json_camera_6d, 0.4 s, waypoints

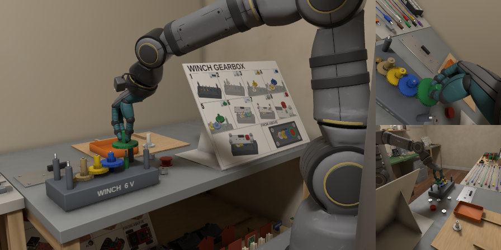R -139 23 754, 0 98 20, -66 -15 74, 7, tips 13 29 104, 20 48 105, 5 48 105. Base. Camera 290, -1 -98 -20
{"arm": {"position": [-0.139, 0.023, 0.754], "rotation": [-0.753, 0.137, -0.643, -0.658, -0.151, 0.738], "gripper": 0.007, "thumb": [0.013, 0.029, 0.104], "index": [0.020, 0.048, 0.105], "middle": [0.005, 0.048, 0.105]}, "base": [0.000, 0.000, 0.000]}

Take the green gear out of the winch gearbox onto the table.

{"arm": {"position": [-0.112, -0.031, 0.799], "rotation": [-0.653, 0.158, -0.740, -0.757, -0.129, 0.641], "gripper": 0.000, "thumb": [0.013, 0.033, 0.103], "index": [0.019, 0.047, 0.105], "middle": [0.005, 0.046, 0.104]}, "base": [0.000, 0.000, 0.000]}
